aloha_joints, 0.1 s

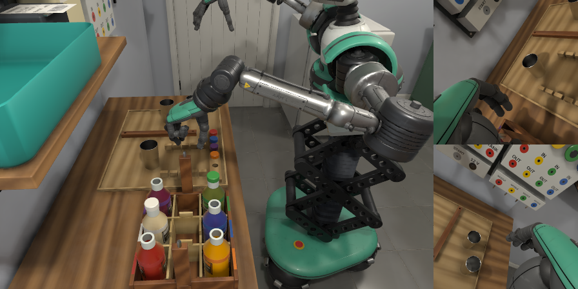R joints 126 25 -76 100 -99 100 -107, 484 -4 371, 0 0 -100, 100 0 0, 96, tips 15 -12 123, 21 106 124, 4 106 125, -13 107 122, -28 104 102. L joints 90 99 -66 107 100 -66 -8, 465 446 220, 0 1 -100, -96 29 0, 41, tips 15 -19 124, 24 -75 125, 6 -74 125, -10 -40 66, -21 -39 60. Torso joints 193. Base. Camera 299 1026 641, 14 -80 -58, -99 -17 0
[1.577, 1.720, -1.149, 1.875, 1.738, -1.152, -0.131, 0.42, 0.015, -0.019, 0.124, 0.024, -0.075, 0.125, 0.006, -0.074, 0.125, -0.010, -0.040, 0.066, -0.021, -0.039, 0.060, 2.196, 0.438, -1.332, 1.742, -1.733, 1.748, -1.875, 1.00, 0.015, -0.012, 0.123, 0.021, 0.106, 0.124, 0.004, 0.106, 0.125, -0.013, 0.107, 0.122, -0.028, 0.104, 0.102, 0.193, 0.000, 0.000, 0.000]

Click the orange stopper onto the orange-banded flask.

[1.604, 1.745, -1.230, 2.045, 1.664, -1.078, 0.019, 0.43, 0.014, -0.018, 0.124, 0.024, -0.075, 0.125, 0.006, -0.075, 0.125, -0.010, -0.040, 0.066, -0.021, -0.039, 0.060, 2.198, 0.437, -1.331, 1.740, -1.732, 1.749, -1.875, 1.00, 0.015, -0.012, 0.123, 0.021, 0.106, 0.124, 0.004, 0.106, 0.125, -0.013, 0.107, 0.122, -0.028, 0.104, 0.102, 0.192, 0.000, 0.000, 0.000]
